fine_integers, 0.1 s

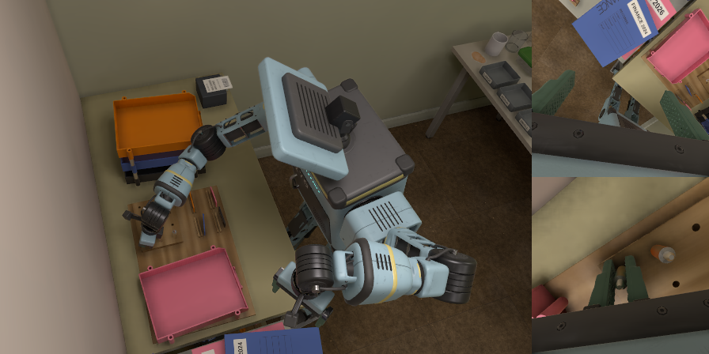R 612 -176 40, 27 -14 -95, -45 -89 0, 14. L 358 371 569, 1 -1 -100, 45 -89 1, 110. Base. Camera 649 627 1611, -29 -47 -83, -91 42 8
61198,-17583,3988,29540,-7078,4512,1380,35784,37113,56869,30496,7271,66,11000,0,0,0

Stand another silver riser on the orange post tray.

61198,-17583,4887,29544,-7084,4515,0,35785,37116,56869,30495,7271,66,11000,4,7,1
